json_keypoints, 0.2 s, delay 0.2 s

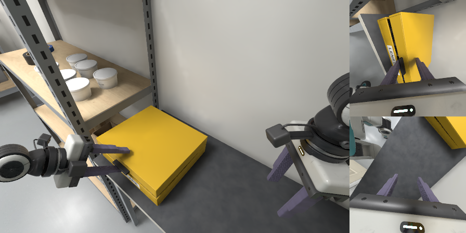R 338 -222 171, 0 0 -100, 100 -8 0, 69. L 460 191 93, 48 -62 -62, 51 -37 77, 56. Base. Head 3 41. Camera 154 4 553, 75 4 -66, 5 -100 0
{"right": {"points": [338.1, -222.5, 291.2, 293.7, -218.7, 171.2, 382.5, -225.7, 171.2]}, "left": {"points": [402.5, 265.0, 167.6, 480.0, 176.6, 122.6, 441.0, 205.0, 63.8]}, "base": [0.0, 0.0, 0.000], "head": [0.051, 0.720]}

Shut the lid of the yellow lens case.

{"right": {"points": [338.2, -222.6, 291.0, 293.8, -218.8, 171.0, 382.6, -225.8, 171.0]}, "left": {"points": [402.2, 264.3, 157.5, 479.6, 176.3, 111.7, 440.6, 205.2, 53.3]}, "base": [-0.1, 0.0, 0.000], "head": [0.050, 0.720]}
